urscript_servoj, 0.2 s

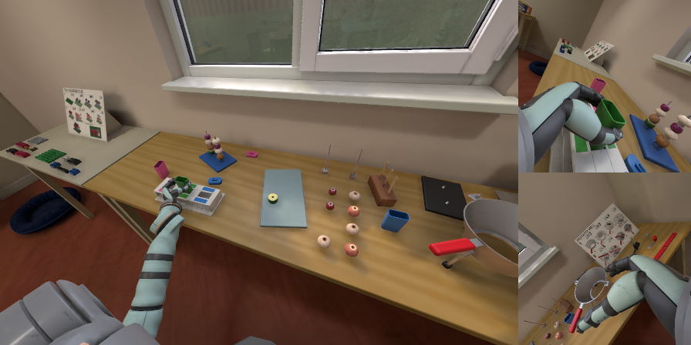R joints -9 48 69 140 -124 98 -111, 339 -406 343, 64 72 -29, 64 -70 -31, 81, tips 13 -10 103, 18 89 104, 3 90 105. L joints -2 12 33 112 -8 -39 126, 433 570 92, 97 13 -22, 13 -99 -1, 47, tips 13 -14 104, 18 -75 107, 4 -72 105. Torso joints 205. Base. Head 29 33. Camera 159 43 563, 62 41 -67, 48 -87 -8
servoj([-0.1539, 0.8439, 1.2040, 2.4487, -2.1632, 1.7121, -1.9334]) # right
rq_move(0) # right
set_thumb([0.013, -0.010, 0.103]) # right
set_index([0.018, 0.089, 0.104]) # right
set_middle([0.003, 0.090, 0.105]) # right
servoj([-0.0286, 0.2033, 0.5799, 1.9595, -0.1453, -0.6771, 2.1977]) # left
rq_move(105) # left
set_thumb([0.013, -0.014, 0.104]) # left
set_index([0.018, -0.075, 0.107]) # left
set_middle([0.004, -0.072, 0.105]) # left
set_torso([0.205])
set_base([0.000, 0.000, 0.0000])
set_head([0.5107, 0.5827])

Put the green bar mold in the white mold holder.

servoj([-0.1537, 0.8447, 1.2054, 2.4489, -2.1625, 1.7128, -1.9329]) # right
servoj([-0.0289, 0.1857, 0.5805, 1.9232, -0.1881, -0.6251, 2.2013]) # left
rq_move(151) # left
set_thumb([0.013, -0.024, 0.102]) # left
set_middle([0.004, -0.061, 0.103]) # left
set_base([0.000, 0.000, 0.0001])
